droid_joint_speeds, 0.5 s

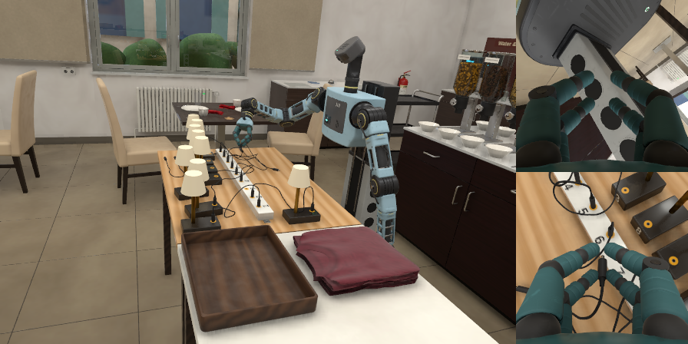R joints 29 49 -22 108 81 -75 59, 514 -178 940, 31 61 -73, 89 -45 0, 4, tips 18 -10 131, 19 10 131, -19 12 132, -19 -12 132. L joints -6 33 -97 32 7 51 -146, -26 223 473, -10 -77 -63, 66 -53 53, 17, tips 19 17 131, 19 -17 131, -19 -16 131, -19 17 131. Torso joints 668. Base. Camera 966 1540 1465, -29 -89 -36, -96 28 7

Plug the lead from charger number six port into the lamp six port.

[0.65, -0.33, -0.40, -0.63, -0.09, -0.56, -0.52, 0.97, 0.000, 0.000, 0.000, 0.000, 0.000, 0.000, 0.000, -0.004, -0.002, 0.000, 0.002, -0.002, 0.00, 0.00, 0.00, 0.00, 0.00, 0.00, 0.00, 0.84, 0.000, 0.000, 0.000, 0.000, 0.000, 0.000, 0.000, 0.000, 0.000, 0.000, 0.000, 0.000, 0.000, 0.000, 0.000, 0.000]
